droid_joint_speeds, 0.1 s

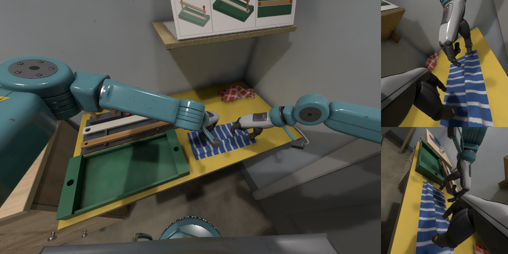R joints 86 71 -88 121 90 -39 -28, 465 -213 62, 15 4 -99, 35 93 9, 28, tips 15 17 124, 15 76 125, 7 44 74. L joints 104 9 -107 105 47 -58 75, 479 -85 61, 4 -1 -100, -79 61 -4, 28, tips 15 -17 125, 15 -76 126, 6 -44 74. Torso joints 214. Base. Head -2 52. Camera 184 -2 480, 62 -2 -79, -4 -100 0

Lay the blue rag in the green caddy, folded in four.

[-0.02, -0.21, 0.07, -0.14, 0.41, -0.23, -0.80, 0.71, 0.000, 0.000, 0.000, 0.000, 0.000, 0.000, 0.000, 0.000, 0.000, 0.03, -0.06, -0.05, -0.52, 0.58, 0.71, -1.08, 0.71, 0.000, 0.000, 0.000, 0.000, 0.000, 0.000, 0.000, 0.000, 0.000, 0.000, 0.000, 0.000, 0.00, 0.00, 0.00]
